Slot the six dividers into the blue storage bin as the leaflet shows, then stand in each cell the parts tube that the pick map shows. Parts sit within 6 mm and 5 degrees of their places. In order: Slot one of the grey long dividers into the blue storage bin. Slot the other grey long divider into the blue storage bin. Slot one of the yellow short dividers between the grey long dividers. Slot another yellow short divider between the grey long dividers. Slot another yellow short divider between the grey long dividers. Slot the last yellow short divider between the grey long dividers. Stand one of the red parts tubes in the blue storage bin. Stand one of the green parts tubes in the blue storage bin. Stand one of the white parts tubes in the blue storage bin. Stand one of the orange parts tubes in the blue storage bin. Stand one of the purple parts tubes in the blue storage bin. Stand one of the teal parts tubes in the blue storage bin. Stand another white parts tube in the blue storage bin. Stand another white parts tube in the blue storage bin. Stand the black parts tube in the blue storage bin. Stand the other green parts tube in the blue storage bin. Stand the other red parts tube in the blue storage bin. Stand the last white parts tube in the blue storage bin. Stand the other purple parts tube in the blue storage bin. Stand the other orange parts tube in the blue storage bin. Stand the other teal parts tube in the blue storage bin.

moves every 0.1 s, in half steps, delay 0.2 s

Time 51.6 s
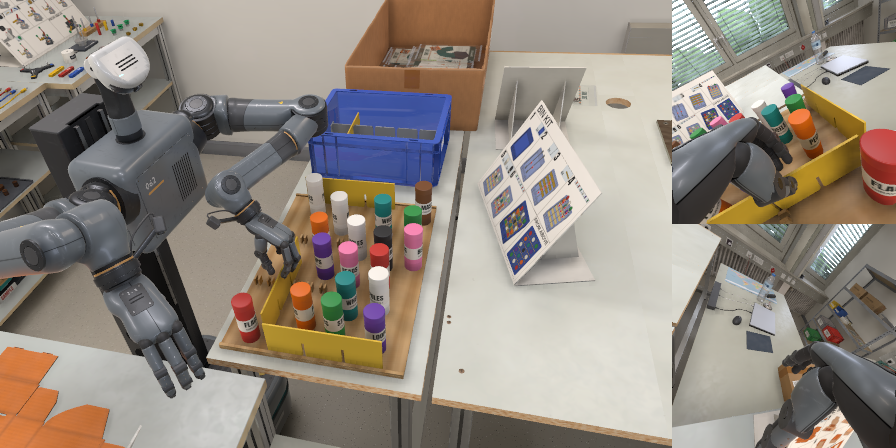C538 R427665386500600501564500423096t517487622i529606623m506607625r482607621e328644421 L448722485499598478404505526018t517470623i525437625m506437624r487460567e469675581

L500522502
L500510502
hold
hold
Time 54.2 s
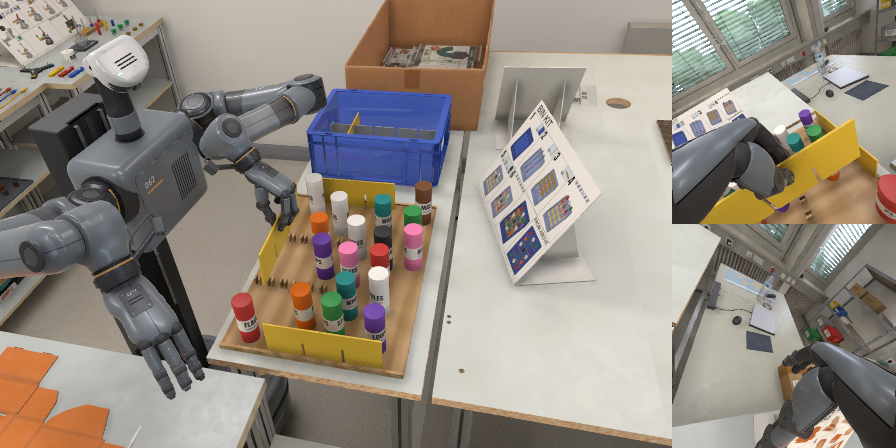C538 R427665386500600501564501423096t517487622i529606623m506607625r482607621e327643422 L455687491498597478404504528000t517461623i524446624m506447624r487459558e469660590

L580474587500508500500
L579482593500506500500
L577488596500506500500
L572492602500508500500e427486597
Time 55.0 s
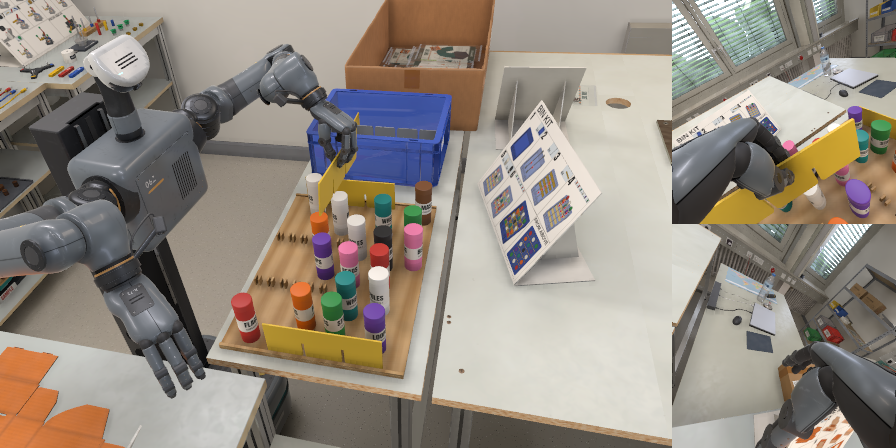C538 R427665386500600501564500423096t517487622i529606623m506607625r482607621e327643422 L490676533495598479408504539000t517461623i524446624m506447624r487458557e442656639

L543502617500506498500
L535502618500508498500
L530504619500508498500e418446506
L526504620500506500500
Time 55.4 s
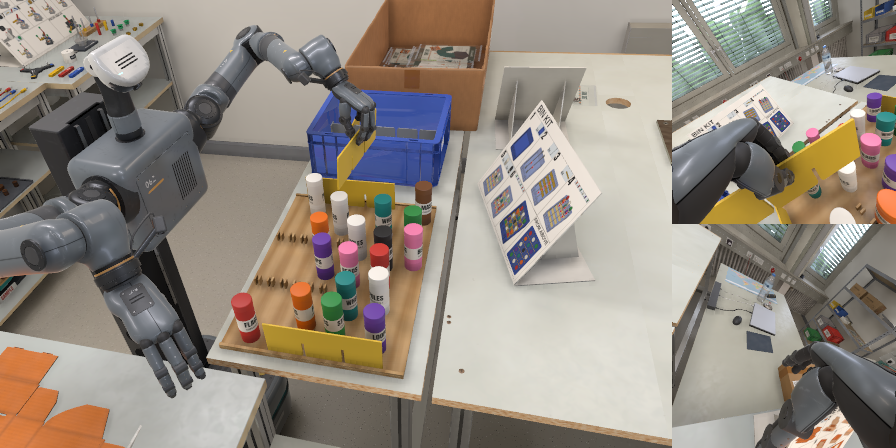C538 R427665386500600501564501423096t517487622i529606623m506607625r482607621e327643422 L500678558494598479410504544000t517461623i524446624m506447624r487458557e420643647

L522504621502506500500
L515508624502508500500
L509506623502508500500
L505506623502506498500
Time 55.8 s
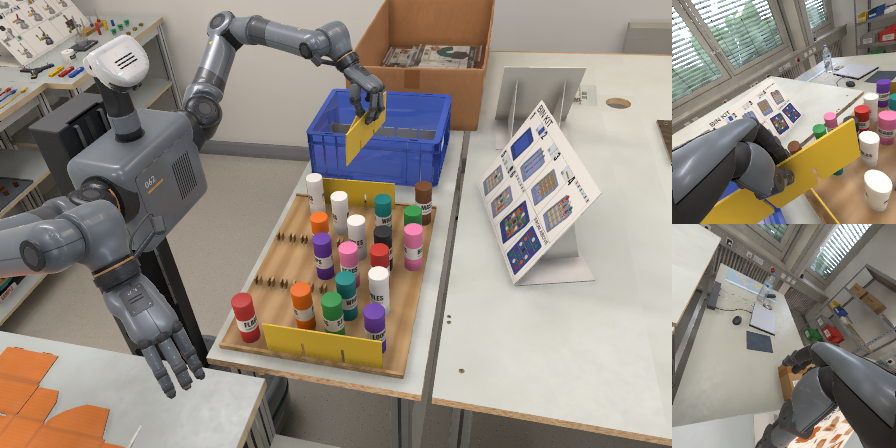C538 R427665386500600501564501423096t517487622i529606623m506607625r482607621e327643422 L506679584493598480413504549000t517461623i524446624m506447624r487458557e408637647

L503506622502506500500
L503506622502506500500
L502506620502506500500
L499508609502504500500
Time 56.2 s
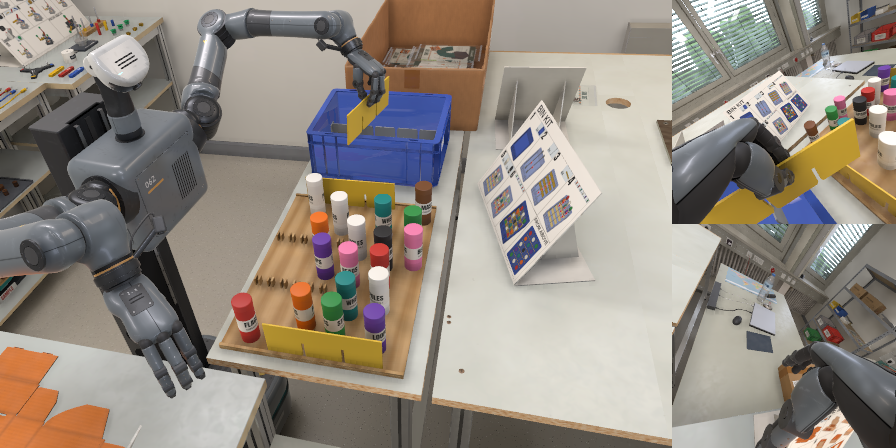C538 R427665386500600501564500423096t517487622i529606623m506607625r482607621e327643422 L507680607492598480415504552000t517461623i524446624m506447624r487458557e404637648

L498506593502502500500
L499504565502502500500
L500502536
L499500516
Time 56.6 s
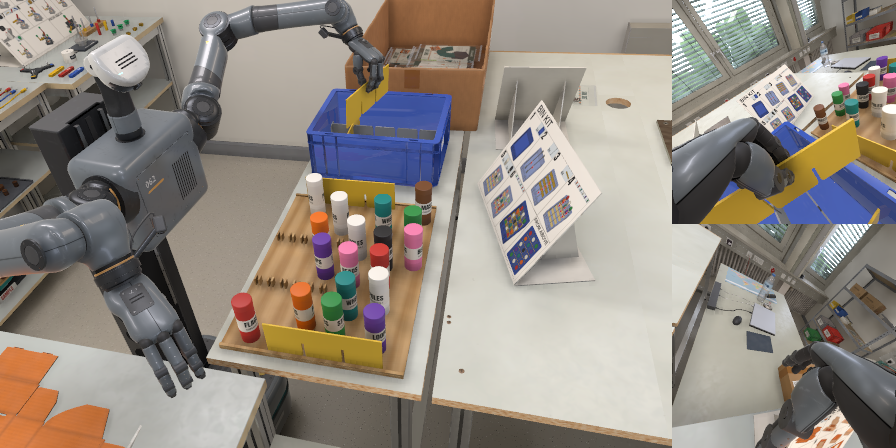C538 R427665386500600501564500423096t517487622i529606623m506607625r482607621e327643422 L508682633492598481417504555000t517461623i524446624m506447624r487458557e405639649

L499498508
hold
hold
L500500500
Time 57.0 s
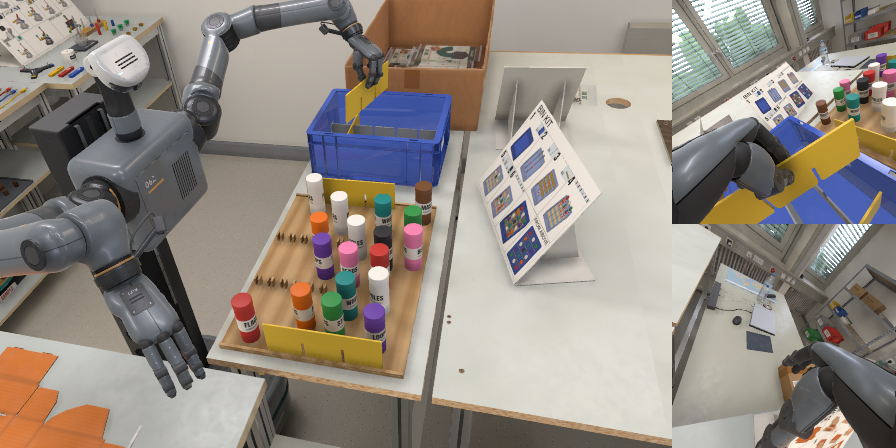C538 R427665386500600501564500423096t517487622i529606623m506607625r482607621e327643422 L508682637491598481417503555000t517461623i524446624m506447624r487458557e406639649

hold
L500504500500502500500
L500522500499504496500
L500540500496506489500
L500546500497506491500
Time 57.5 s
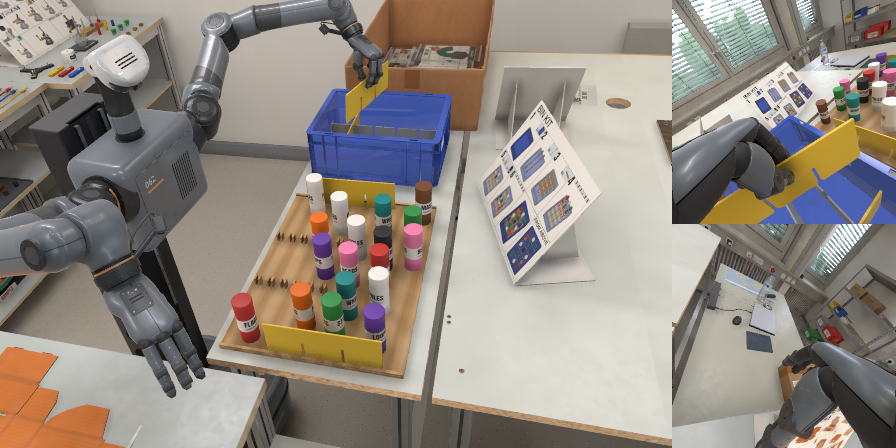C538 R427665386500600501564500423096t517487622i529606623m506607625r482607621e327643422 L508683637491598481417504556000t517461623i524446624m506447624r487458557e406639649

L500542500498500498500
L500542500500486500500
L500542500500472500500
L500540498500468500500
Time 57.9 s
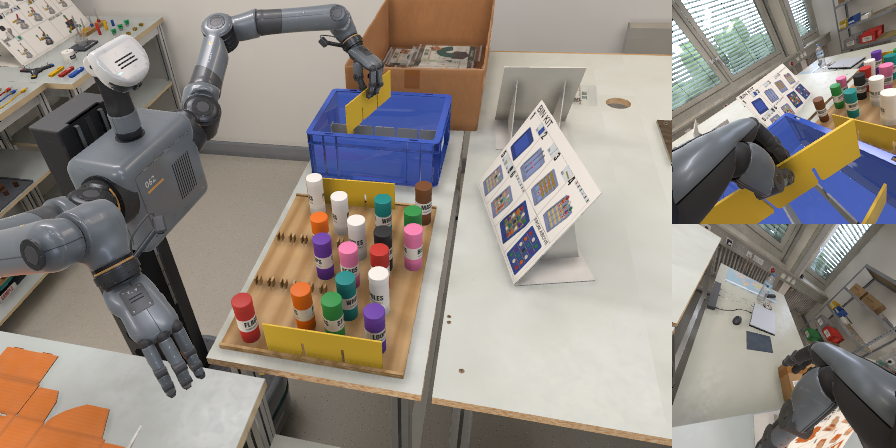C538 R427665386500600501564500423096t517487622i529606623m506607625r482607621e327643422 L508693637495598479418508557000t517461623i524446624m506447624r487458557e405639649

L500542498500468498500
L500544500500476498500
L500546500500486500500
L502544500
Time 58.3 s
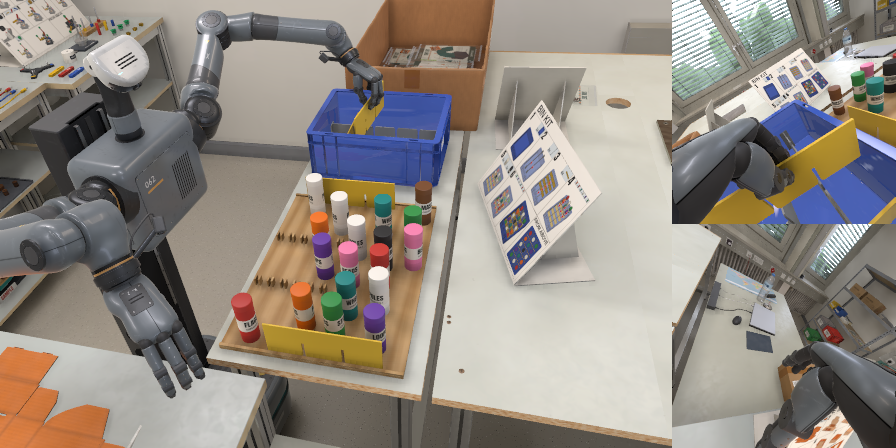C538 R427665386500600501564500423096t517487622i529606623m506607625r482607621e327643422 L508702636501598479408509537000t517461623i524446624m506447624r487458557e401636648

L502540500500498500500
L500546500
L498556500
L498566500
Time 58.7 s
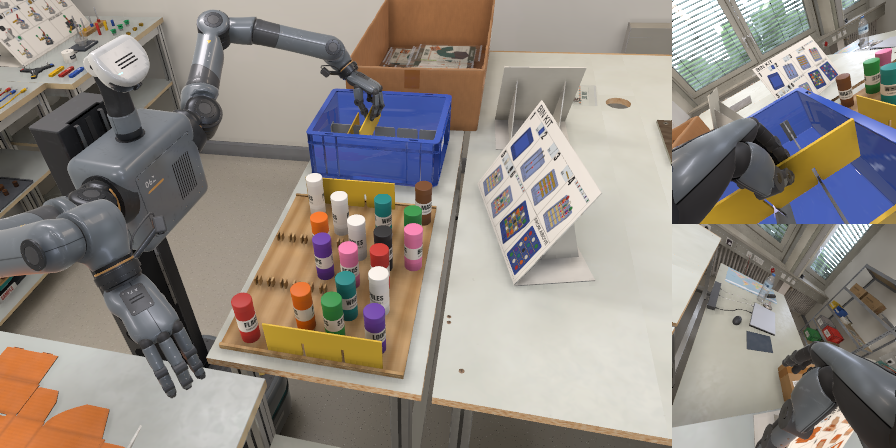C538 R427665386500600501564500423096t517487622i529606623m506607625r482607621e327643422 L508710636501598479406509533000t517461623i524446624m506447624r487458557e402637648

L500570498
L500558500
L500538500
L500518500
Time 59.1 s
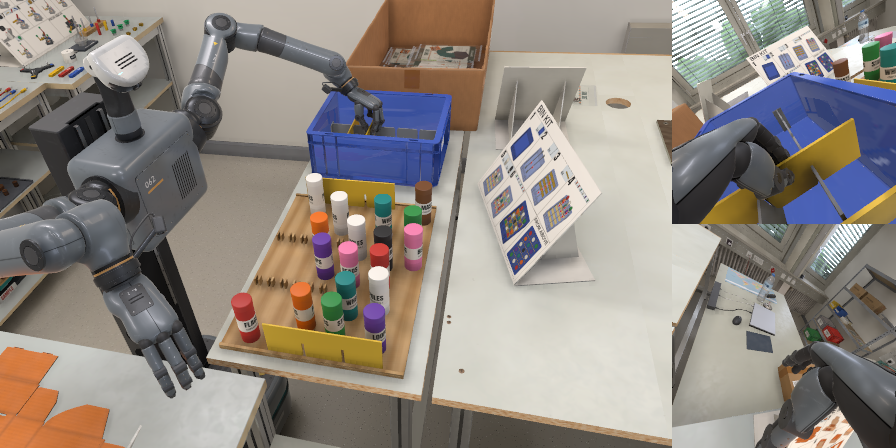C538 R427665386500600501564500423096t517487622i529606623m506607625r482607621e327643422 L508726636501598478406509533000t517461623i524446624m506447624r487458557e407641649

hold
L500502500502500500500
L500502500
hold
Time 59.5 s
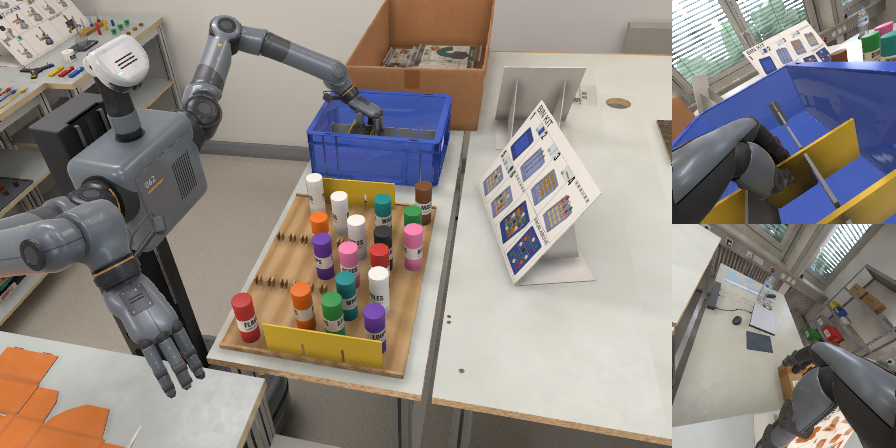C538 R426665386500600501564500423096t517487622i529606623m506607625r482607621e327643422 L508729636502598479406509533000t517461623i524446624m506447624r487458557e408642650

Lt502482493i499511496m500509495r500499499
Lt501494498i500504498m500503498r500500499
Lt500501500i500499500m500499500r500501500
Lt500501500i500499500m500499500r500501501
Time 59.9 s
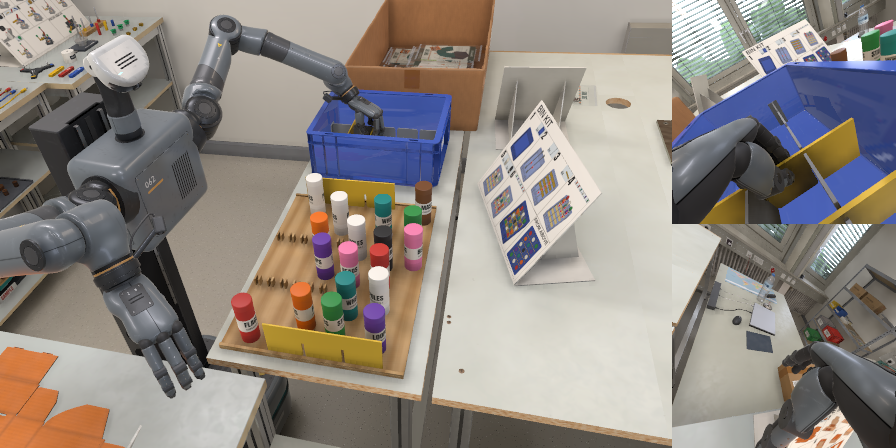C538 R427665386500600501564500423096t517487622i529606623m506607625r482607621e327643422 L508729636502598479406509533000t517461623i524446625m506447624r486457556e408641650

Lt500501500i500498500m500498500
Lt500502500i500498500m500498500
Lt500506500i501494500m500493500r500500501
Lt500507500i501493500m500492500r500501505
Lt500505500m500494500r500502506
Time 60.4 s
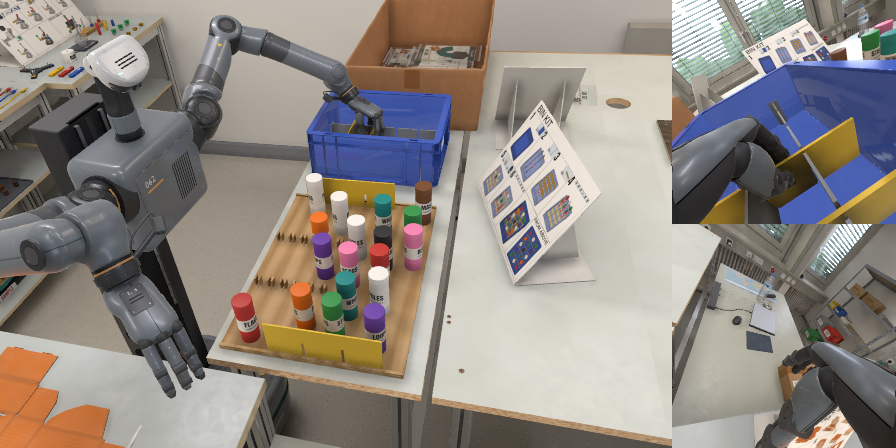C538 R427665386500600501564500423096t517487622i529606623m506607625r482607621e327643422 L508730636501598479406509533005t517464623i524443625m506444624r487458557e408641650

Lr500501506
L500496500r500500504
L500476500r500500503
L498450498
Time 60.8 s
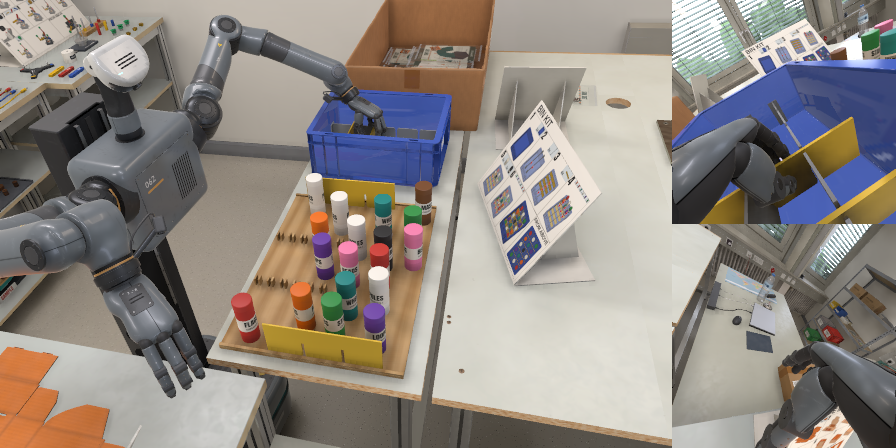C538 R427665386500600501564500423096t517487622i529606623m506607625r482607621e327643422 L508730636502598479406509533017t517470623i525436625m506437624r487460564e408641650

L497418493500504500500
L493398485500512498500
L487402455502530498500
L480422426506550499500
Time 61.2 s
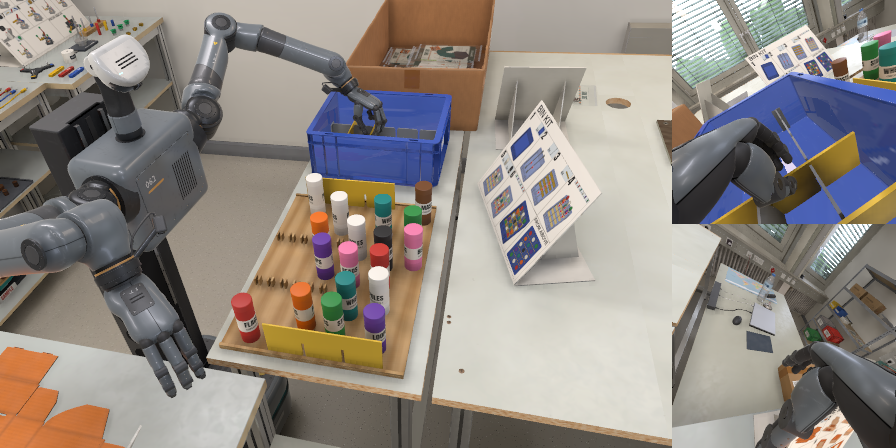C538 R427665386500600501564500423096t517487622i529606623m506607625r482607621e327643422 L508716635501598479407509535017t517470623i525436625m506436624r487460566e403638649

L479448409509560497500
L478468405507564497500
L476480405507564497500
L476488405507564495500
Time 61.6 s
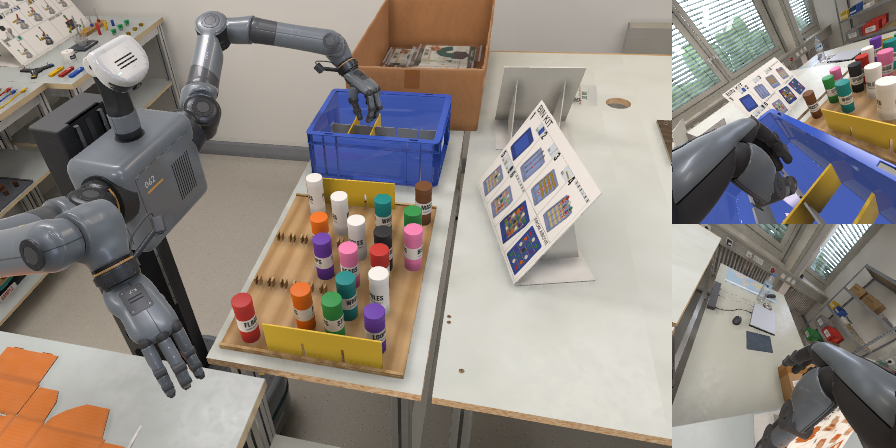C538 R426665386500600501564500423096t517487622i529606623m506607625r482607621e327643422 L504702622497599484422508562017t517470623i525436625m506436624r487460566e402638649

L476492403505566495500
L474498402505564495500
L476508405503564492500
L475520406503564492500
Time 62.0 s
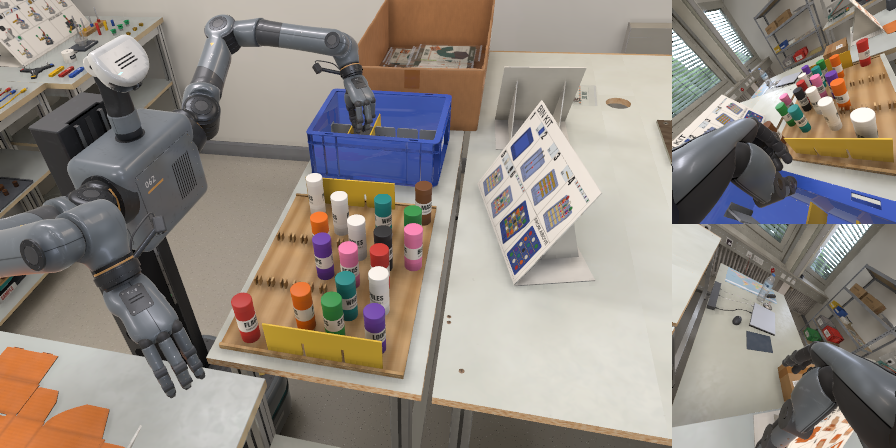C538 R427665386500600501564500423096t517487622i529606623m506607625r482607621e327643422 L498699602494599491461506592017t517470623i525436625m506436624r487460566e409642650

L476544413503560492500
L480564426501552492500
L486570451501536496500
L494562477500518498500
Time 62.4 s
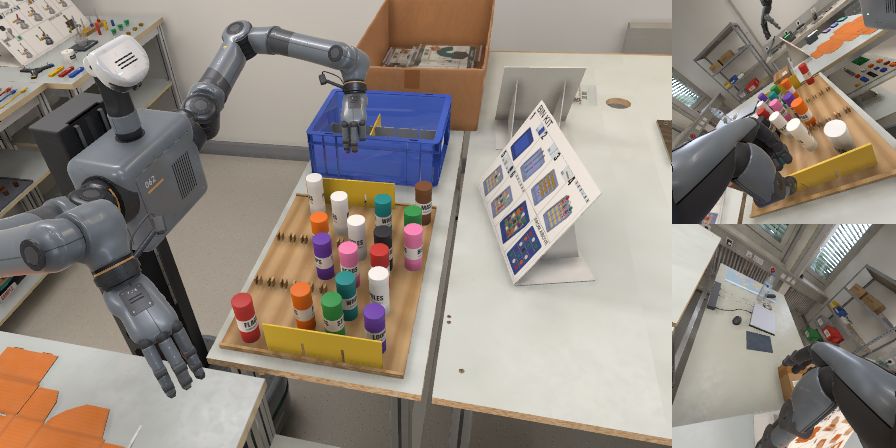C538 R427665386500600501564500423096t517487622i529606623m506607625r482607621e327643422 L492705580497600496512504599017t517470623i525436625m506436624r487460566e425648647

L497542493
L500522500500502498500
hold
hold
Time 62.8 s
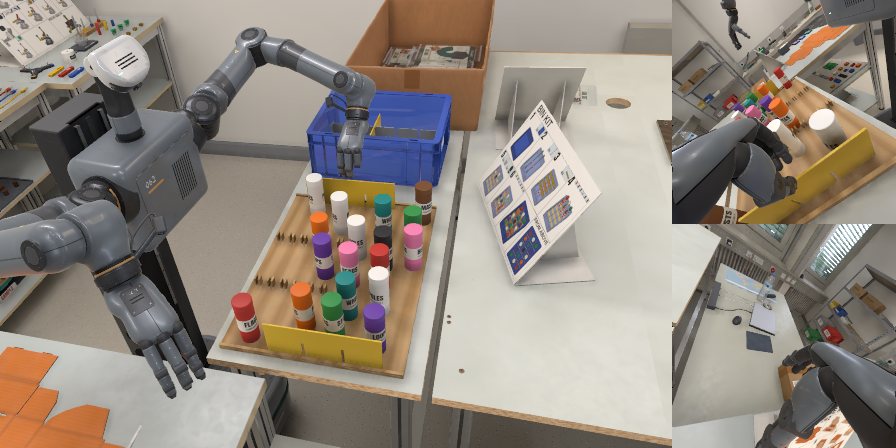C538 R427665386500600501564500423096t517487622i529606623m506607625r482607621e327643422 L491716575498600496525504597017t517470623i525436625m506436624r487460566e429650646

hold
hold
L498520500498500502500
L498540500
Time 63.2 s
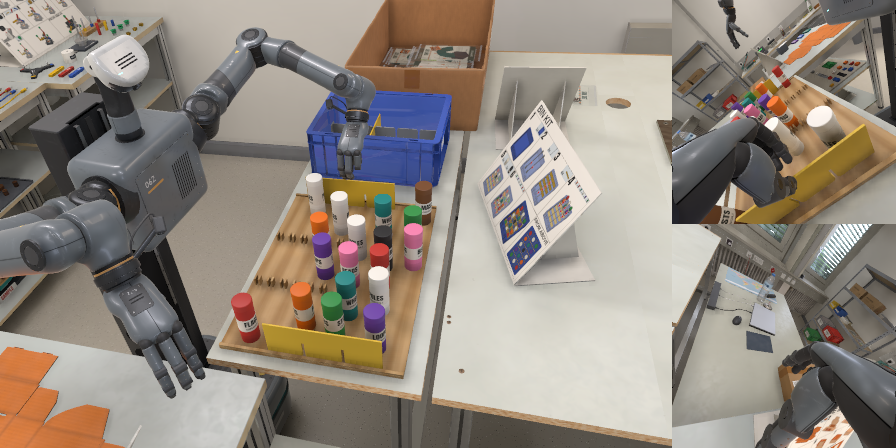C538 R427665386500600501564500423096t517487622i529606623m506607625r482607621e327643422 L491717575499600497526504597017t517470623i525436625m506436624r487460566e429651646

L500546498
L500542500
L500524500
L498508500
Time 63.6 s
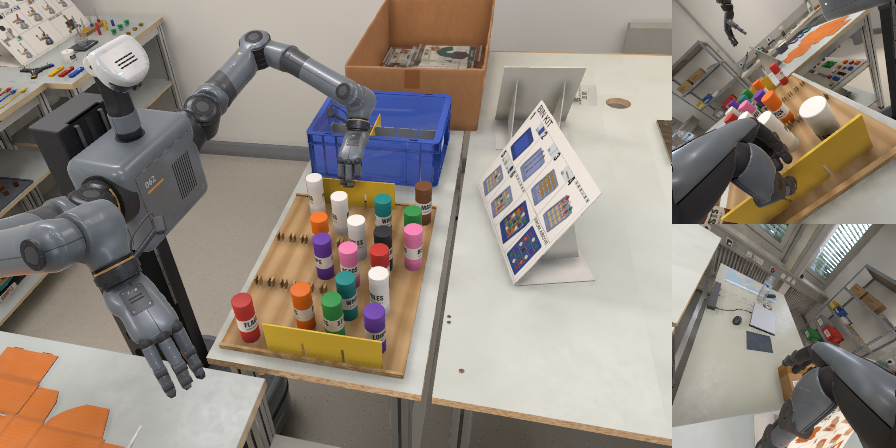C538 R427665386500600501564500423096t517487622i529606623m506607625r482607621e327643422 L490726575498600495526505597017t517470623i525436625m506436624r487460566e431653646

hold
hold
Lt500499500i500502500m500502500
Lt500497500i500505500m500505500
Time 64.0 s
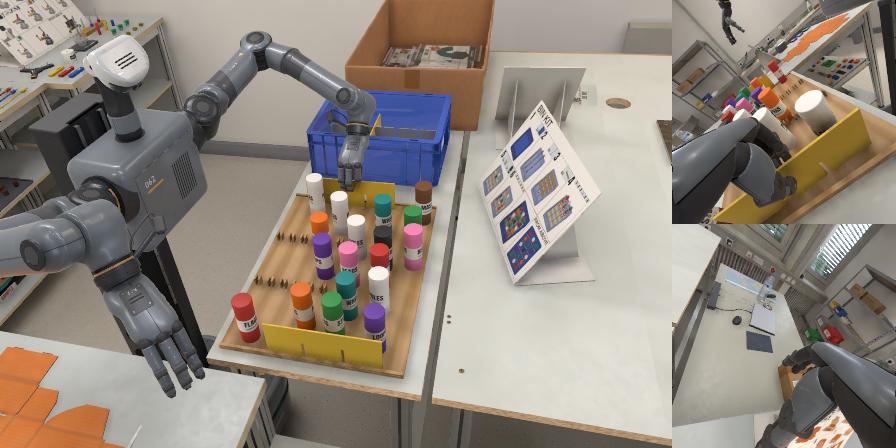C538 R427665386500600501564500423096t517487622i529606623m506607625r482607621e327643422 L490727575498600496526505597017t517470623i525436625m506436624r487460566e431653646

hold
Lt500497501i500505500m500505500
Lt500497501i500505500m500505500
Lt500496500i500505500m500505500
Lt500494500i499505500m500505500
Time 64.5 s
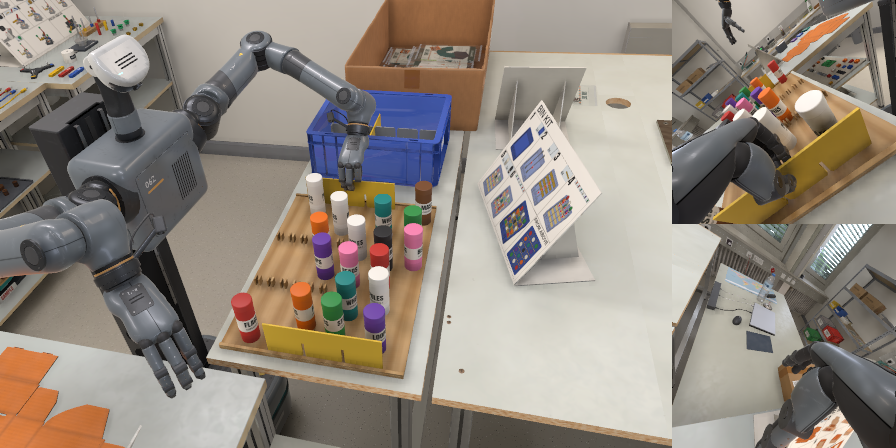C538 R427665386500600501564500423096t517487622i529606623m506607625r482607621e327643422 L490727575498600496526505597008t517467624i525442625m506442625r487460566e431653646

Lt500494500i500505500m500504500
Lt500495499i500502499m500502499
Lt502485494i499507497m500507496r500499498
Lt503476489i499511494m500511493r500500497
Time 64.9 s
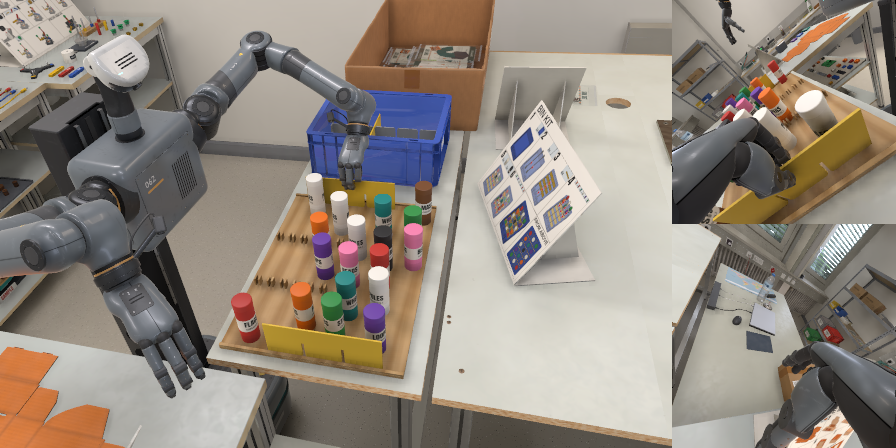C538 R427665386500600501564500423096t517487622i529606623m506607625r482607621e327643422 L490727575498600496526505597001t517464625i524446625m506446625r487460566e431653646

Lt504474488i499513494m500512493r500500497
L500494500i499515494m500513493r500500497
L500474500r500500497
L500448500t503475489r500500497
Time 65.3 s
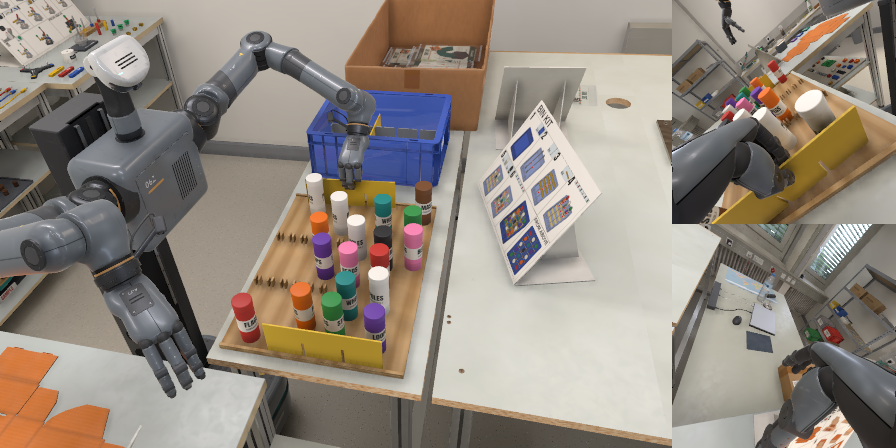C538 R427665386500600501564500423096t517487622i529606623m506607625r482607621e327643422 L490727575498600496526505597000t517461623i524446624m506447624r487460563e431653646

L498418500r500500497
L498394500
L501382506500494502500r500499498
L507380515500486502500
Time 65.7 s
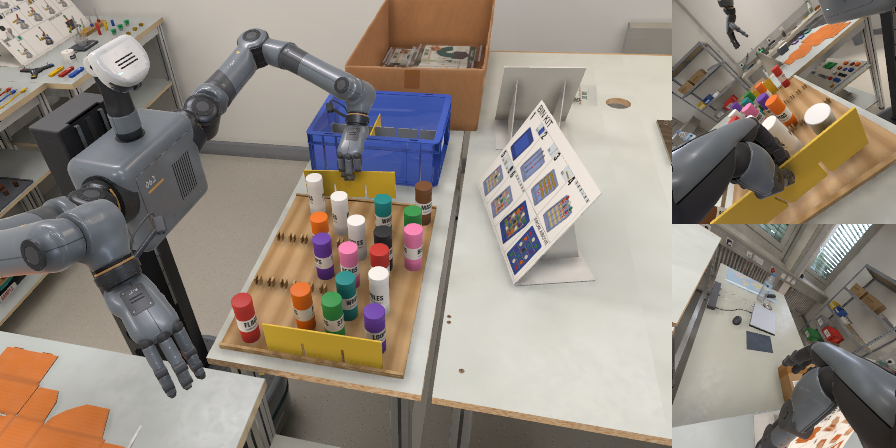C538 R427665386500600501564500423096t517487622i529606623m506607625r482607621e327643422 L490714575498600496526505597000t517461623i524447625m506447624r487460559e428649646

L518386536500472502500
L529398556500460502500r500499499
L540420572500452500500
L549440583500446500500
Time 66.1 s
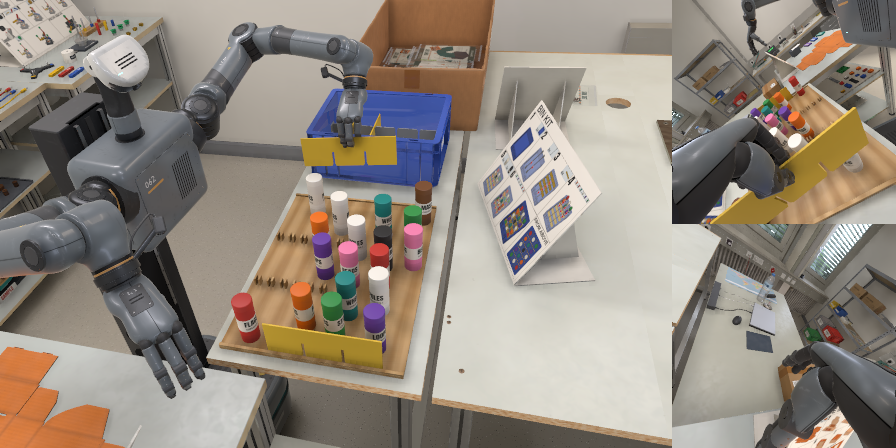C538 R427665386500600501564501423096t517487622i529606623m506607625r482607621e327643422 L494689581498600496510504599000t517461623i524447625m506447624r487459558e422645647

L553460590500444500500
L555476593500446500500
L555488593500446500500
L555494593502444500500
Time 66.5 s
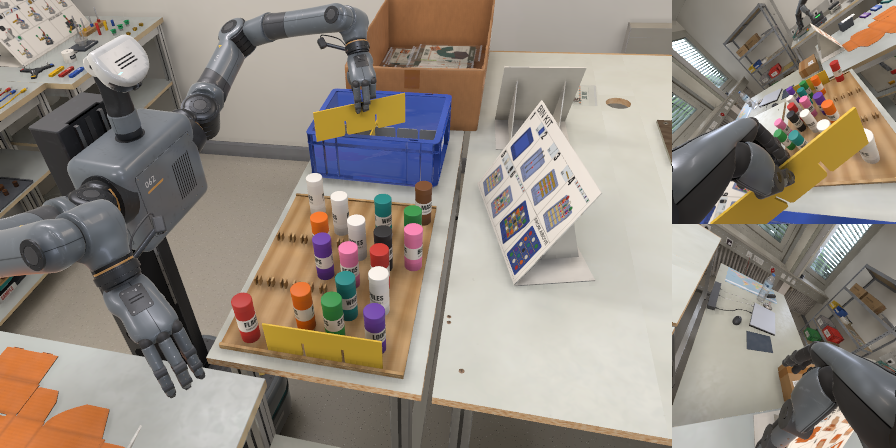C538 R427665386500600501564500423096t517487622i529606623m506607625r482607621e327643422 L505677599500600496470504595000t517461623i524447625m506447624r487458557e416643648

L555500595502444500500
L555506595502446500500
L552520588502452500500
L548532577502460498500
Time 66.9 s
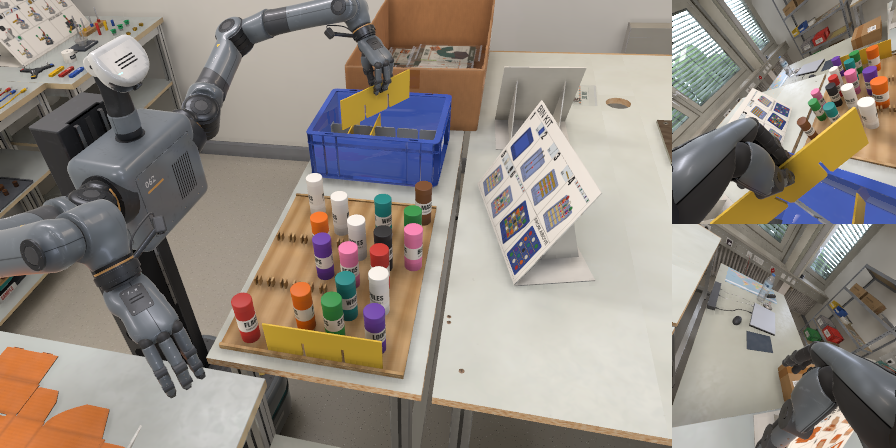C538 R427665386500600501564500423096t517487622i529606623m506607625r482607621e327643422 L516676616501600497438503578000t517461623i524447625m506447624r487458557e416643649

L534534550502476498500
L516532523502490498500
L505520507
L500510502
